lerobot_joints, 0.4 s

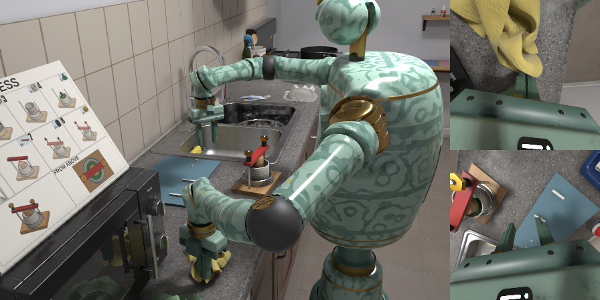R joints 91 38 -87 95 125 -112 -35, 485 -187 185, 0 0 -100, 78 62 0, 42. L joints 68 64 -88 116 97 -90 -35, 377 303 40, 1 0 -100, -91 43 -1, 2. Torso joints 430. Base. Camera 128 1126 726, 20 -90 -39, -98 -21 -4
{"right_j1.pos": 90.9, "right_j2.pos": 38.4, "right_j3.pos": -87.1, "right_j4.pos": 95.4, "right_j5.pos": 124.8, "right_j6.pos": -111.8, "right_j7.pos": -35.2, "right_grip.pos": 38, "left_j1.pos": 68.2, "left_j2.pos": 64.1, "left_j3.pos": -88.4, "left_j4.pos": 115.6, "left_j5.pos": 96.7, "left_j6.pos": -90.1, "left_j7.pos": -34.7, "left_grip.pos": 2, "t1.pos": 430.2, "forward.pos": 0.0, "left.pos": 0.0, "turn_left.pos": 0.0}

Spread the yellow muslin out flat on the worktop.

{"right_j1.pos": 90.8, "right_j2.pos": 38.5, "right_j3.pos": -87.1, "right_j4.pos": 95.4, "right_j5.pos": 124.7, "right_j6.pos": -111.8, "right_j7.pos": -35.2, "right_grip.pos": 38, "left_j1.pos": 79.1, "left_j2.pos": 65.2, "left_j3.pos": -86.6, "left_j4.pos": 123.4, "left_j5.pos": 111.6, "left_j6.pos": -103.4, "left_j7.pos": -22.0, "left_grip.pos": 0, "t1.pos": 430.4, "forward.pos": 0.0, "left.pos": -0.1, "turn_left.pos": 0.0}
